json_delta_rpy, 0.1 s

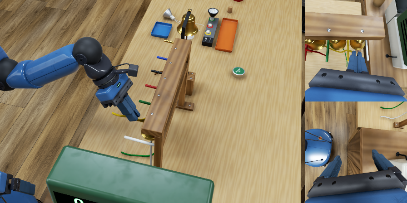R 456 -1 986, 17 43 -89, 89 31 33, 94. L 672 290 1109, 57 0 -82, -1 -100 0, 4. Camera 1007 -332 1926, -28 62 -73, 90 43 2

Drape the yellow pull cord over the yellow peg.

{"left": {"position": {"x": 0.3, "y": -3.6, "z": -15.3}, "grip": 0.00}}
